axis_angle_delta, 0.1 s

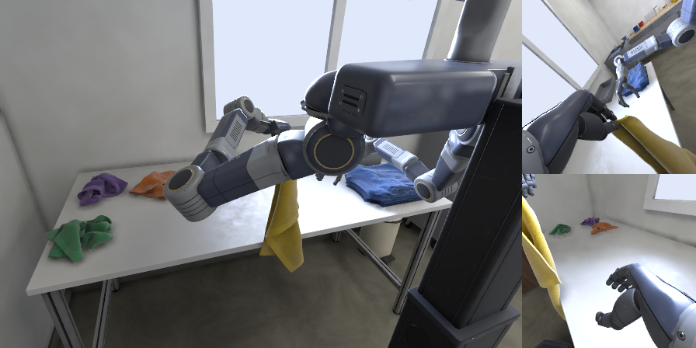R 528 -122 951, -36 53 -77, 82 57 0, 56, tips 15 11 124, 21 82 125, 4 83 125, -13 82 122, -28 85 109. L 476 110 1127, 13 -32 -94, -34 88 -35, 0, tips 19 -41 125, 22 -56 127, 3 -46 123, -12 -47 122, -27 -49 109. Base. Camera -326 511 1491, 83 -33 -46, -35 -93 4

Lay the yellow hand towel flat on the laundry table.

right gripper: 5.6; thumb: -0.1 0.1 0.0; middle: 0.0 0.0 0.0; ring: 0.0 0.0 0.0; little: -0.1 -0.1 0.0
left position: 0.0 0.0 0.0; thumb: 0.2 -4.4 -2.7; index: -0.5 3.2 -1.7; middle: 0.2 0.6 -0.4; ring: 0.0 0.0 0.0; little: 0.0 0.0 0.0
base: 0.0 0.0 0.0
